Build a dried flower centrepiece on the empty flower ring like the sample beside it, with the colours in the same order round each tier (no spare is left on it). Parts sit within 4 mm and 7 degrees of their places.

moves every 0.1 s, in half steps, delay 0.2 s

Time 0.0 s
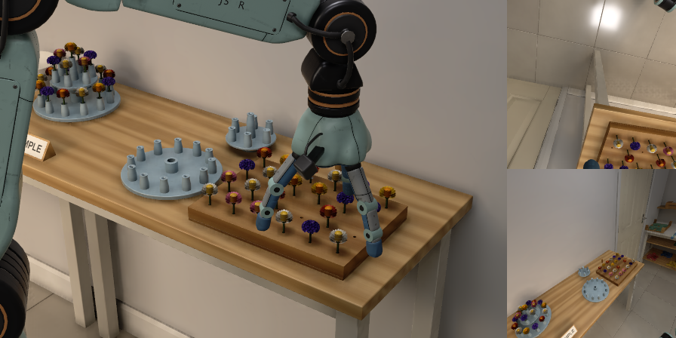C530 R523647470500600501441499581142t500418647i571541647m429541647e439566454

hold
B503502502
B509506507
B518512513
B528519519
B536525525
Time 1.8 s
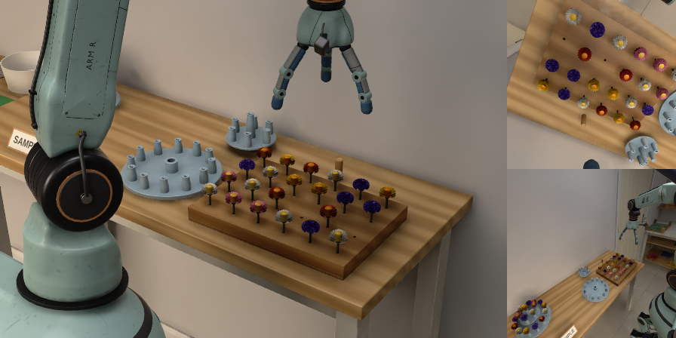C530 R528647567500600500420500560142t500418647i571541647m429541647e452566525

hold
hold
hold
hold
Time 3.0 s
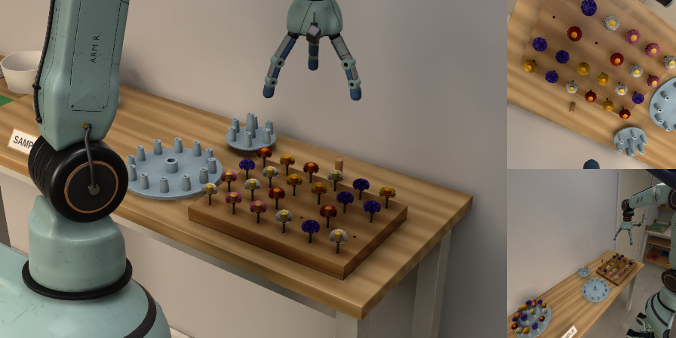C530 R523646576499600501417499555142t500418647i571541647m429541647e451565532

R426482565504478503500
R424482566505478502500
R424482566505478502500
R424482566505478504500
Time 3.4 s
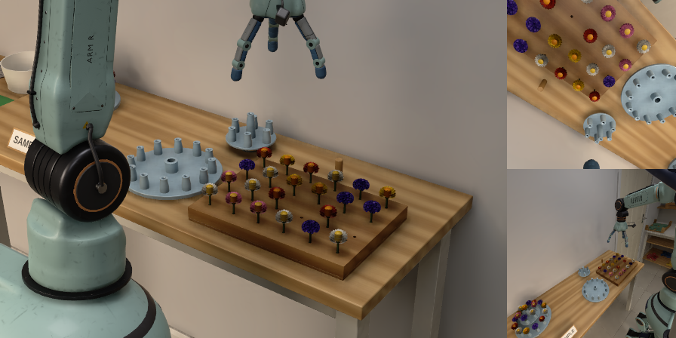C530 R507642590499600503409497542142t500418647i571541647m429541647e445564530

R425480567505478504500
R425480567504478503500
R424482566505480502500
R424482566506480503500
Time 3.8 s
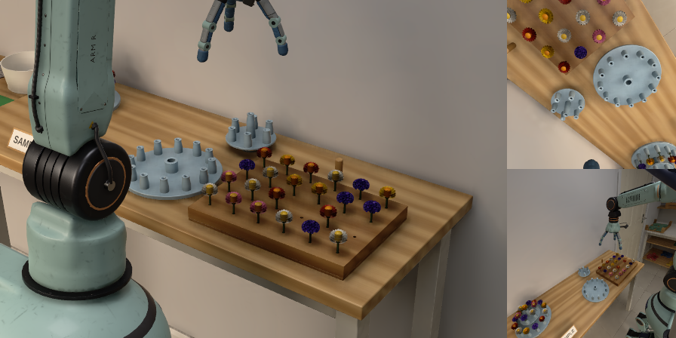C530 R490638604497600506404495527142t500418647i571541647m429541647e443564528

R424482566505478504500
R424482568504478503500
R426482569505478502500
R425482567505478504500
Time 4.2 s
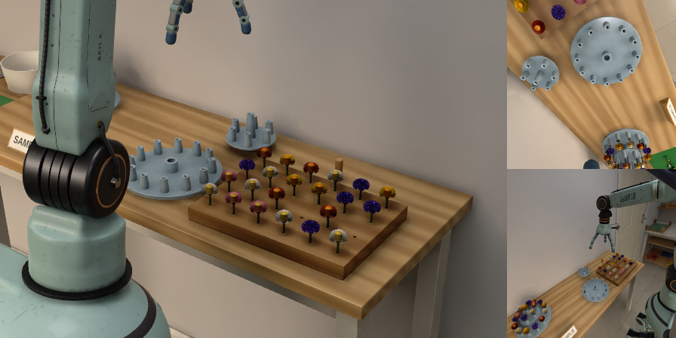C530 R471633619495600508401494509142t500418647i571541647m429541647e445565533

R424480566505480504500
R425482567505480502500
R425482567505478502500
R424482566504478503500
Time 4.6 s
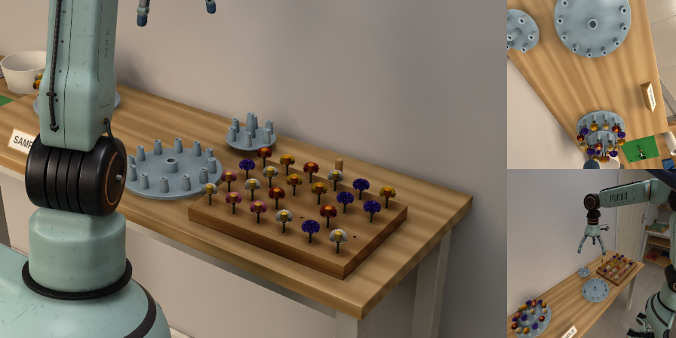C530 R456630632492599509400493495142t500418647i571541647m429541647e445566539

R424482566505478504500
R428482564505480504500
R435484560505482502500
R449488545503486501500
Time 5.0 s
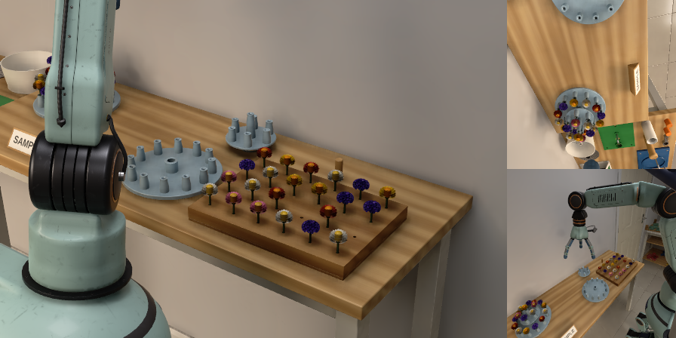C530 R439626646489599511403492478142t500418647i571541647m429541647e443570551

R465492531503490501500
R484496516
R495498503501498502500
hold
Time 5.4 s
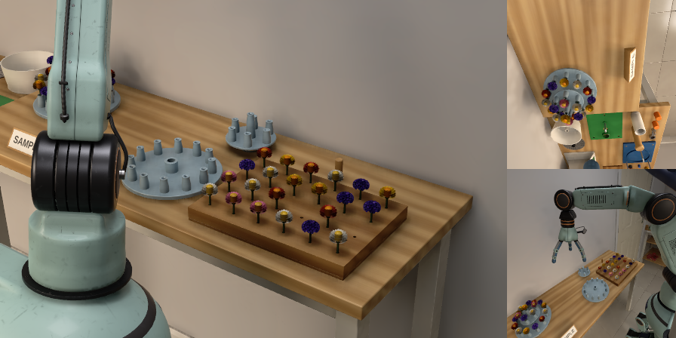C530 R429623655488599511405492469142t500418647i571541647m429541647e440574561

R502500499
hold
hold
R512508498500504500500t500512500i490494500m510494500
R528518493499508498500
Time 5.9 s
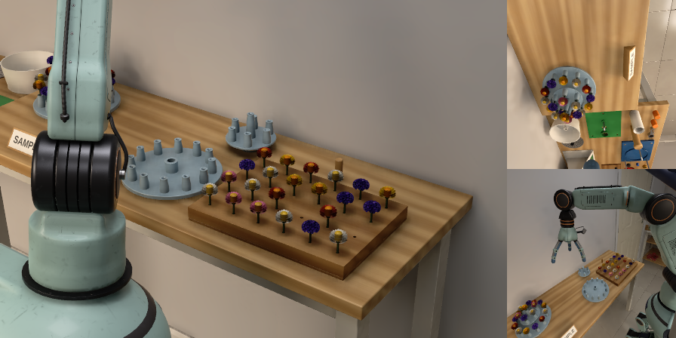C530 R429623655487599511406491468142t500418647i571541647m429541647e440574561

R548530487499512498500t500510499i491495499m509495499
R561540482499516498500t500507499i491495499m509495499
R573546479499518498500t500506500i490495500m510495500
R578548479499520498500t500506500i490494500m511494500
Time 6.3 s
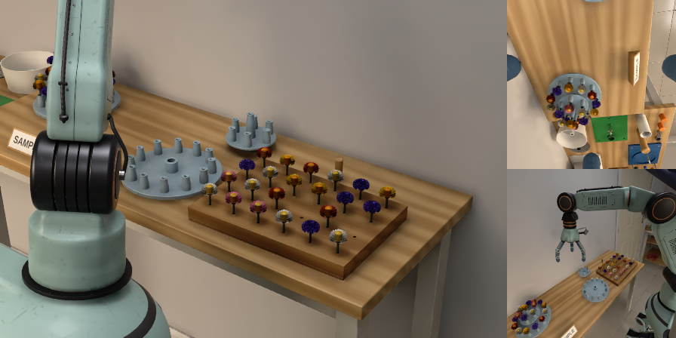C530 R435627653488599512404492473124t500430647i561535647m439535647e442573559

R580550478497520499500t500506500i489494500m511494500
R580550478497520499500t500507500i490494500m510494500
R580550478497520499500t500508500i490494500m510494500
R580550478496520497500t500508500i490494500m510494500
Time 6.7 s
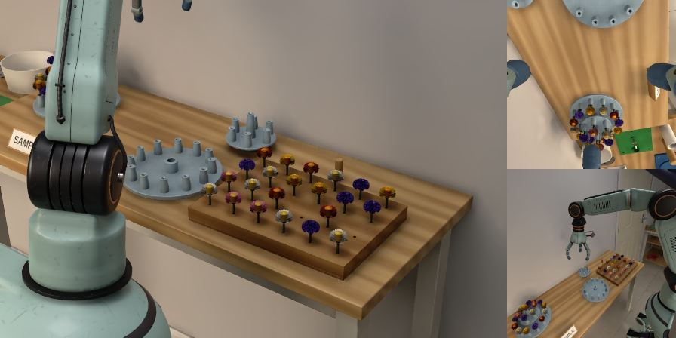C530 R451637649491599512401492488100t500438646i549528647m452528647e446572555

R578550479496520497500t500509500i490494500m510494500
R579550481496520497500t500509500i490494500m510494500
R580550478497520499500t500511500i490494500m510494500
R581550477499520498500t500512500i489494500m510494500
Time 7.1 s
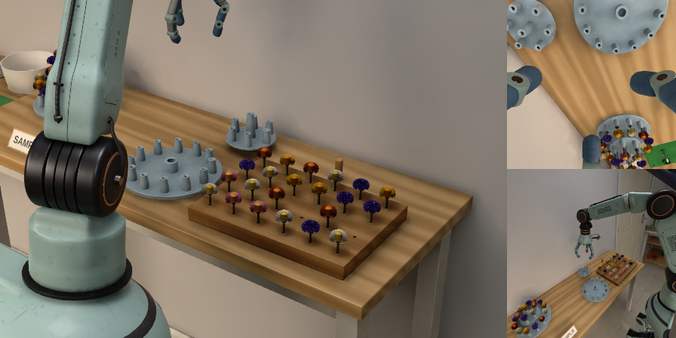C530 R469648645493599511400492503075t500448647i537521647m464521647e450572555

R580552478496520497500t500512500i491495500m509495500
R579550481496520497500t500512500i495497500m505497500
R580550480496520497500t500512500i497498500m503498500
R580550478496520497500t500505498i492496497m508496497
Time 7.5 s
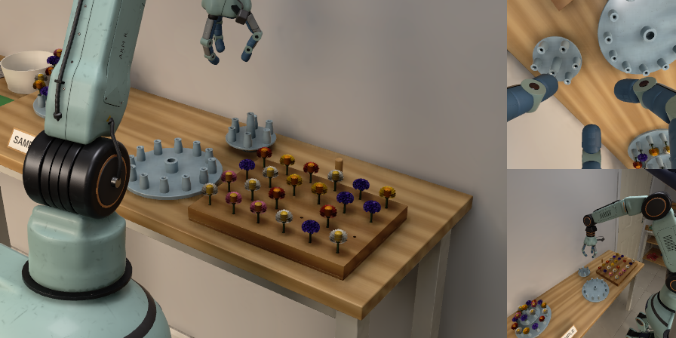C530 R486660640495599510402493518047t500462647i525514647m475514647e456575557

R578550479497520499500t500518493i475486487m525486487
R580550478497520499500t500505499i494496498m506497498
R580550480496520497500t500514495i487492492m513492492
R580552480495520498500t500494504i514508507m486508507
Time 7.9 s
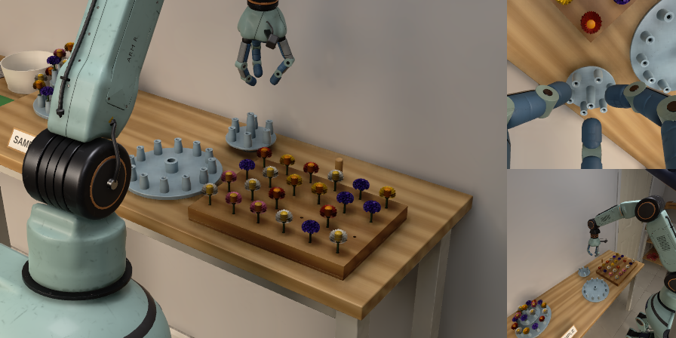C530 R504671636496600508406494533022t500476644i514508643m486508643e463579561

R580550478495520498500i513508506m487507506
R580550478496520497500
R580552478496520497500
R576554480497520499500
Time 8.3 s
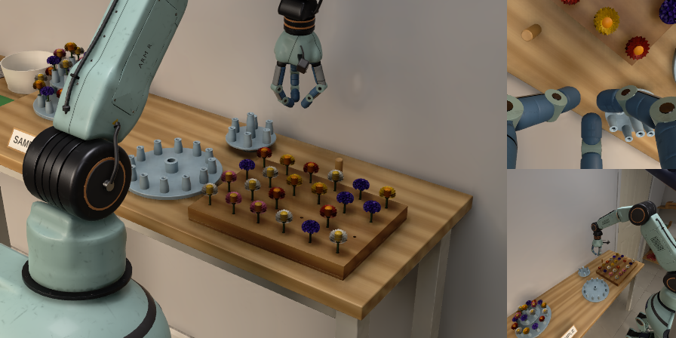C530 R522682632498600505412496547022t500478645i516509645m484509645e473586565

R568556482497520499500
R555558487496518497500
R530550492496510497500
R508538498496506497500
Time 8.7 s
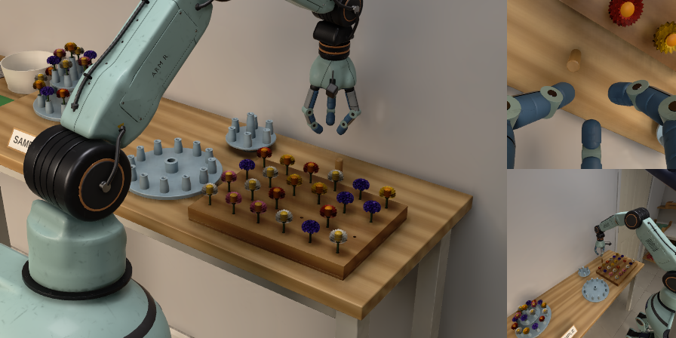C530 R538694628498600502420497560033t500475647i521512647m479512647e484596569

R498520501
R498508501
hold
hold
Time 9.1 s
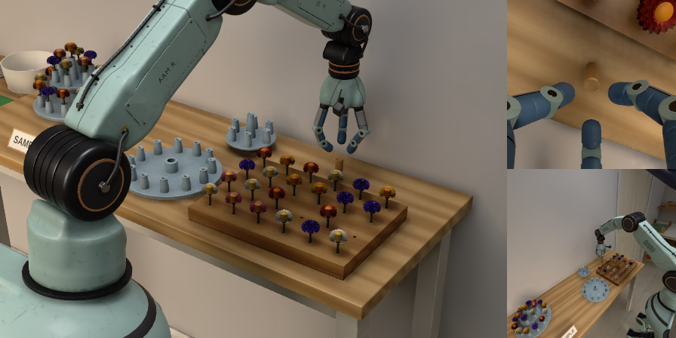C530 R542702627500600500424500565033t500475647i521512647m479512647e487601571

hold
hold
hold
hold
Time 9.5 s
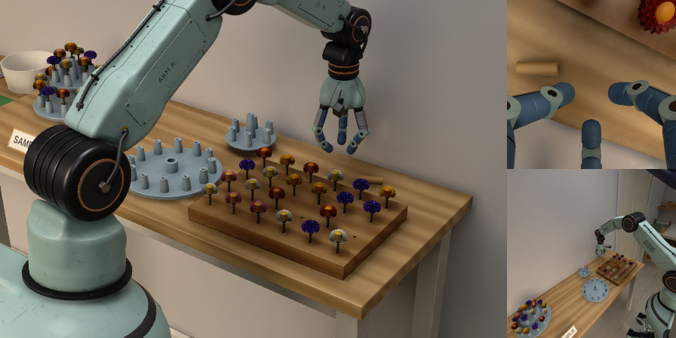C530 R542702627500600500424500565033t500475647i521512647m479512647e487601571

R504490500i500499500m501500500
R508480498499498498500t500505499i494496498m506497498
R514482497495496491500t500501500i499499500m501500500
R518490495488496484500t500506498i492496497m507496497
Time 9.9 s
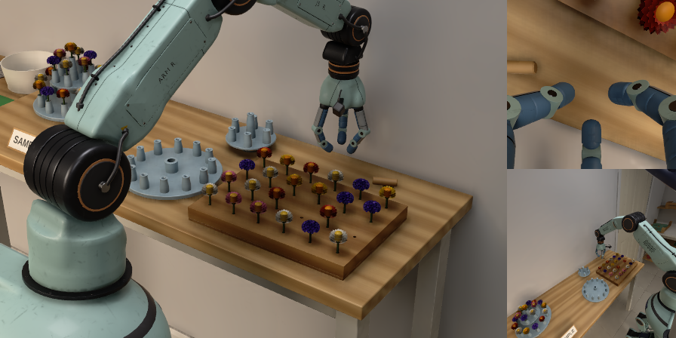C530 R542701627500600500424500564033t500475647i521512647m479512647e487601571

R518496495485494478500t500499501i502501501m498501501
R520498495484492475500
R520498495484490472500t500497501
R520500495484490472500
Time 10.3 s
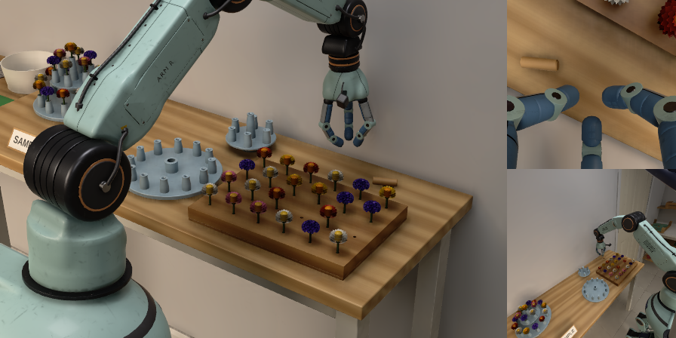C530 R546699625511599493422512561023t500480646i516509645m484510645e485600572

R520500495484490472500
R521502493484488472500
R522504494484488472500
R522508494485486474500
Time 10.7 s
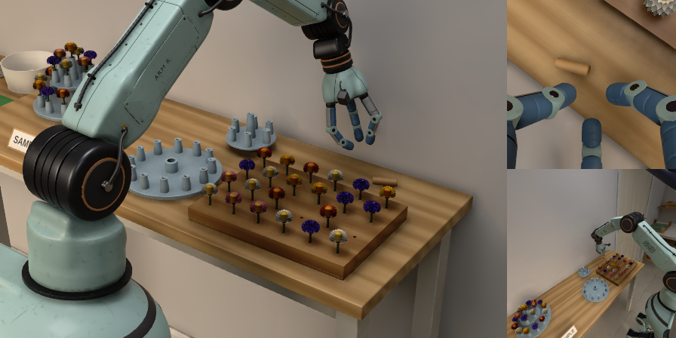C530 R551698624531594484423535553030t500477647i520511647m480512647e482600574

R520512495485484474500
R518516495486484476500
R516520496486482476500
R513524495487478477500
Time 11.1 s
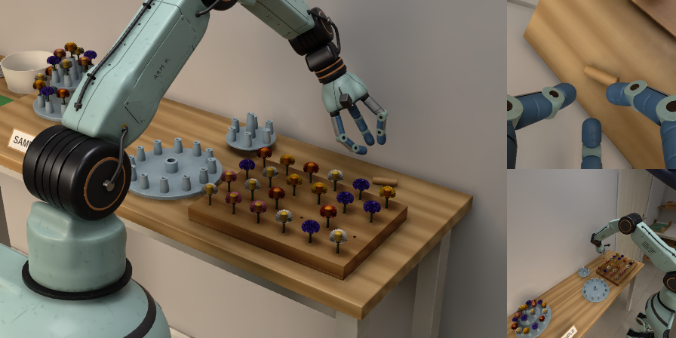C530 R557700623551583479427555540030t500477647i520511647m480512647e480601577

R507528496488476479500
R503530498488476484500
R500532500491482489500
R500528500497490495500
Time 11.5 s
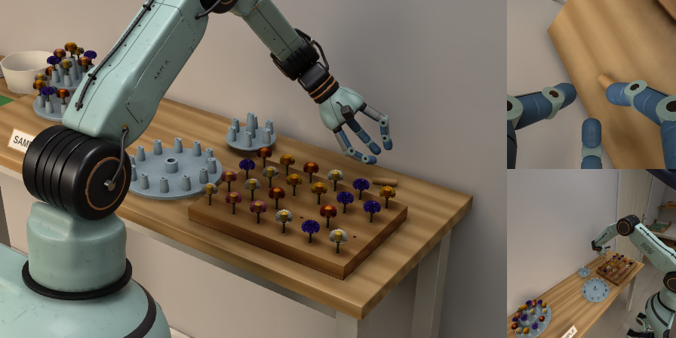C530 R560705622567571481432570523030t500477647i520511647m480512647e480603579

R500516500499496498500
hold
R500500500
hold
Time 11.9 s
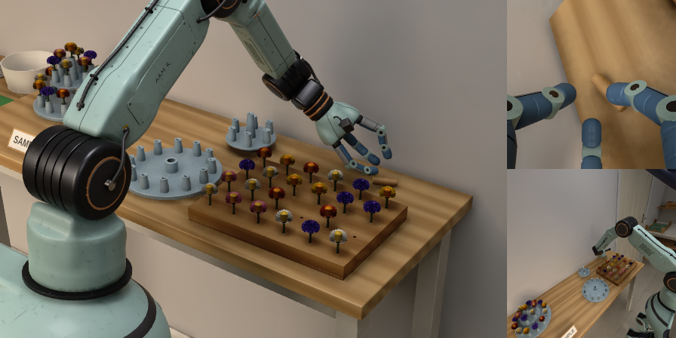C530 R560710622572567484434574514030t500477647i520511647m480512647e480605581

R500504500
R503516498
R504530495
R503532496
R500524500
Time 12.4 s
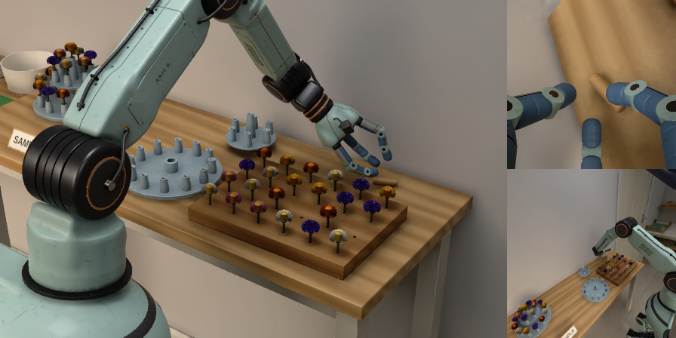C530 R560711621573567484434574514030t500477647i520511647m480512647e481606582

R500514500
R500508500
R500504500
R500502500
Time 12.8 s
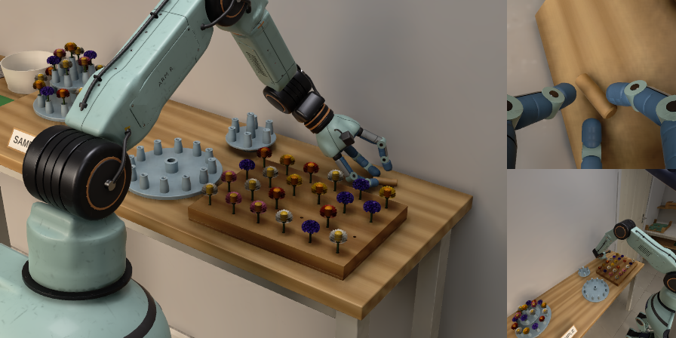C530 R561717621573567484434574514030t500477647i520511647m480512647e482610583

hold
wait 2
R500502500
R500506500
R500508500
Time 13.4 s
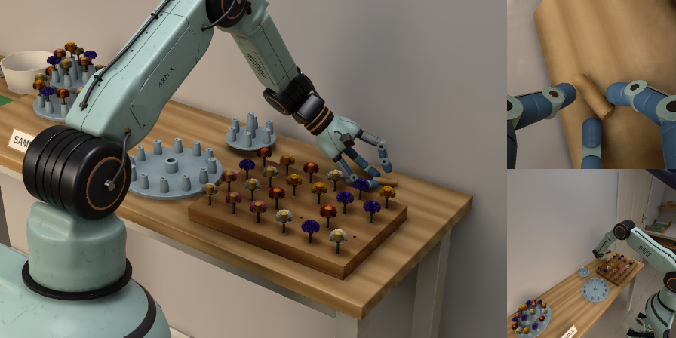C530 R561717621572567484434574514030t500477647i520511647m480512647e482610583

R500508500
R500500500i500501500
R502498499
Ri500502500
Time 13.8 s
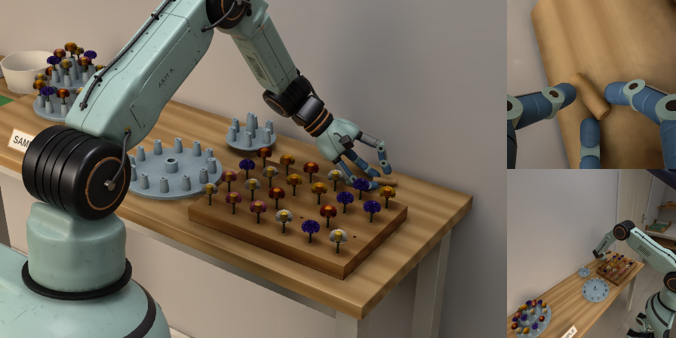C530 R560718621573567484434574514029t500477647i520509646m480510646e482611584

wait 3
Rt500505500i496498500m504498500
hold
Rt500505500m505498500
Rt500505500i496498500m505498500
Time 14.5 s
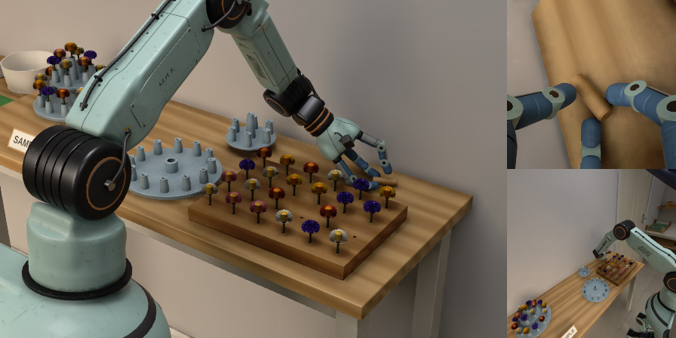C530 R561718621572567484434574514028t500478647i519511646m481511647e482611583

Rt500504500i496498500m504498500
Rt500501499i498499499m502499499
Rt500503498i495497497m506497497
Rt500505497i493496496m508496495
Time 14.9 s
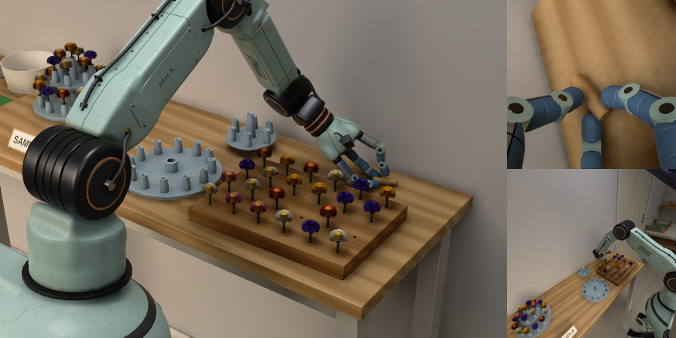C530 R561718621572567484434574514017t500485647i515509647m486508647e482611583

hold
R500498500t500503499i492497497m508497497
R500488500m507498497
R499474498
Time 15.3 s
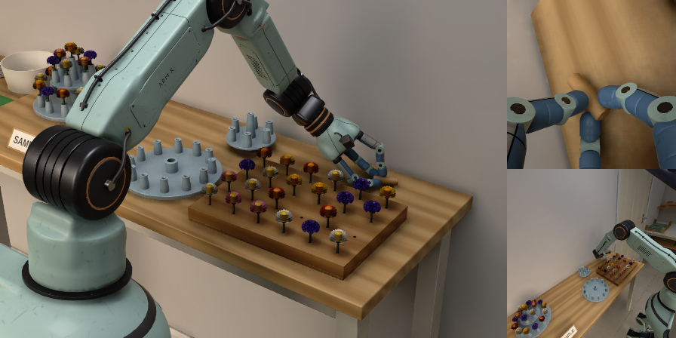C530 R561718621572567484434574514011t500489644i515506645m487506645e482611583

R499464498
R501460497500502500500
R503466498504508503500
R505476497507516508500
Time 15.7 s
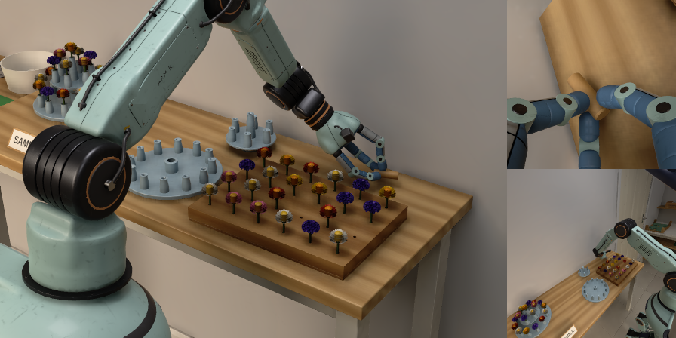C530 R561713621573567484434574514010t500490644i514506646m487505645e481607582

R506484494510522513500
R506486494512526516500
R508486493513526518500
R509488492514526517500
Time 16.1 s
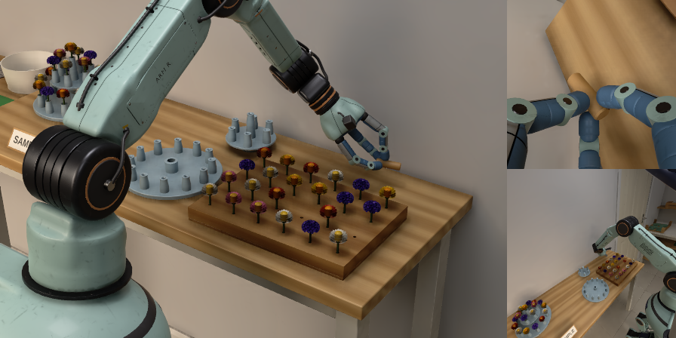C530 R561708620567572480433570524010t500490644i514505646m487505645e481605580

R511490491515524519500
R510492490515522519500m508499497
R509492488516522521500
R512492489516520521500
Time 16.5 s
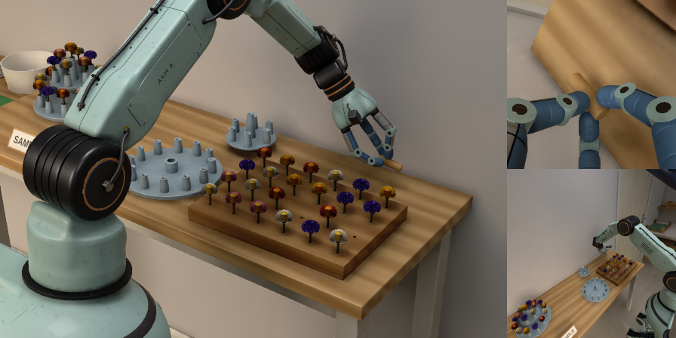C530 R563705618552582477431557544010t500490644i514505646m487505645e484605577

R512494489518518520500
R511498487519518521500
R511498487519518521500
R512498489521518520500
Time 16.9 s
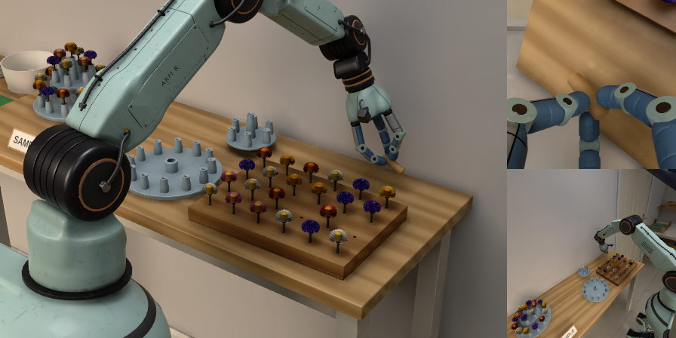C530 R565704616536591481431540561010t500490644i514505646m487505646e489605574

R511498487521516520500
R512500484522514522500
R513500486523514521500
R511500487522514519500
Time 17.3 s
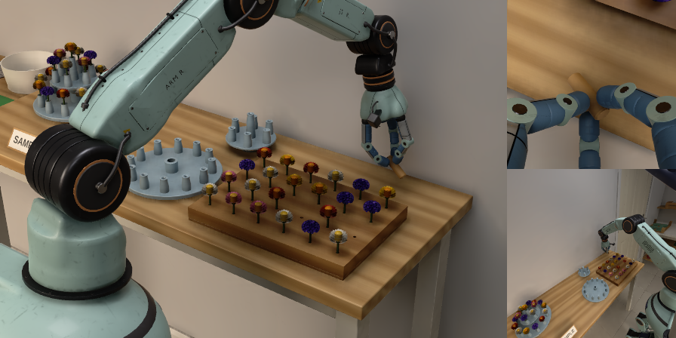C530 R567704614518598491435519574010t500490644i514505646m487505646e494606569

R509500488524514518500
R509502488525512520500
R510502485525512520500
R511502487526512518500
